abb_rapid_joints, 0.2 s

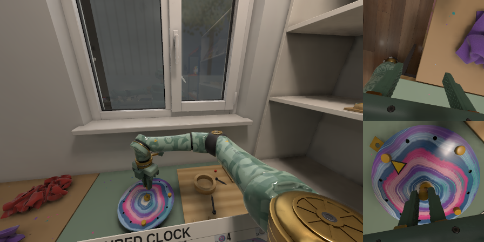R joints 92 47 -87 89 -129 104 88, 552 -280 108, -1 0 -100, -98 -20 1, 17. L joints 92 44 -72 79 124 -124 -52, 585 305 182, 0 1 -100, 78 -63 -1, 70. Torso joints 260. Base. Camera 161 -70 575, 62 -70 -35, -75 -66 0
T_ROB_R: MoveAbsJ [91.7,46.9,-87.4,88.7,-128.6,103.8,87.9], vmax, fine, tool0;
T_ROB_R: g_MoveTo 16.6;
T_ROB_L: MoveAbsJ [91.7,43.7,-72.4,78.9,124.3,-124.1,-52.2], vmax, fine, tool0;
T_ROB_L: g_MoveTo 70.1;
Set_torso [259.9];
Set_base [0.0,0.0,0.0];

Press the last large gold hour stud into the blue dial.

T_ROB_R: MoveAbsJ [91.6,36.2,-87.3,78.4,-129.2,103.3,88.5], vmax, fine, tool0;
T_ROB_R: g_MoveTo 8.5;
